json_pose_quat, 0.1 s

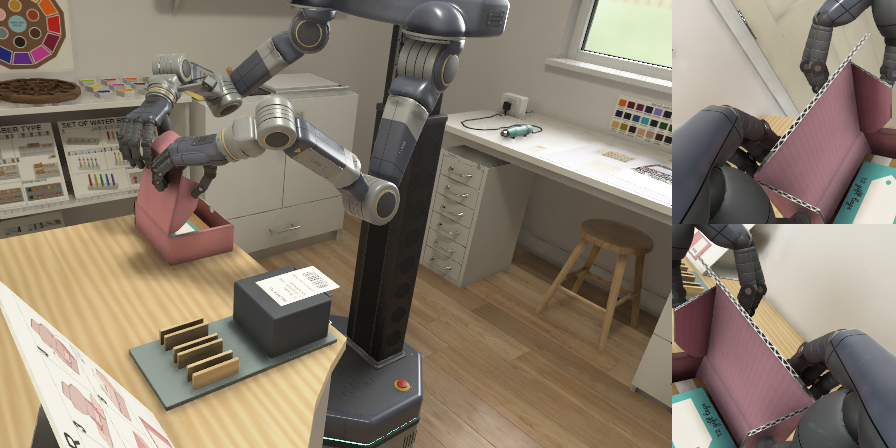R 570 -39 971, 15 34 -93, 75 58 33, 42, tips 14 18 124, 21 75 125, 4 75 125, -12 76 122, -28 77 109. L 571 95 972, 14 -35 -93, -73 59 -33, 42, tips 14 -18 124, 21 -76 126, 4 -75 126, -13 -75 122, -27 -77 109. Base. Camera 972 1014 1389, -59 -68 -43, -79 61 10
{"right": {"position": [0.570, -0.039, 0.971], "rotation": [0.006, -0.420, -0.888, -0.190], "gripper": 0.042, "thumb": [0.014, 0.018, 0.124], "index": [0.021, 0.075, 0.125], "middle": [0.004, 0.075, 0.125], "ring": [-0.012, 0.076, 0.122], "little": [-0.028, 0.077, 0.109]}, "left": {"position": [0.571, 0.095, 0.972], "rotation": [0.009, 0.408, -0.893, 0.191], "gripper": 0.042, "thumb": [0.014, -0.018, 0.124], "index": [0.021, -0.076, 0.126], "middle": [0.004, -0.075, 0.126], "ring": [-0.013, -0.075, 0.122], "little": [-0.027, -0.077, 0.109]}, "base": [0.000, 0.000, 0.000]}

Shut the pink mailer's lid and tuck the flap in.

{"right": {"position": [0.563, -0.039, 0.959], "rotation": [0.006, -0.420, -0.887, -0.190], "gripper": 0.041, "thumb": [0.016, 0.019, 0.124], "middle": [0.004, 0.076, 0.125]}, "left": {"position": [0.563, 0.094, 0.959], "rotation": [0.010, 0.408, -0.893, 0.191], "gripper": 0.041, "thumb": [0.015, -0.019, 0.124], "index": [0.022, -0.075, 0.125]}}
